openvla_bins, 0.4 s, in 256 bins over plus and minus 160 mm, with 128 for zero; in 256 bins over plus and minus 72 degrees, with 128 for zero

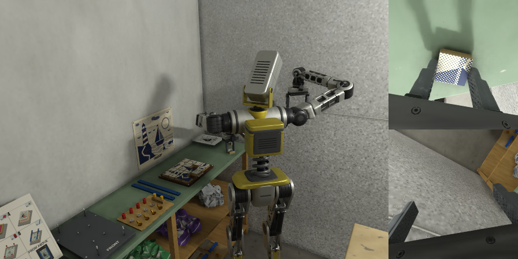R 643 -147 1879, 6 94 35, -99 9 -9, 110. L 260 141 2153, 6 94 35, 89 -21 41, 45. Base. Camera 920, -6 -94 -35

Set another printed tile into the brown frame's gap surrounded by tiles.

128 128 128 128 128 128 255 124 109 118 128 130 129 81 128 128 128
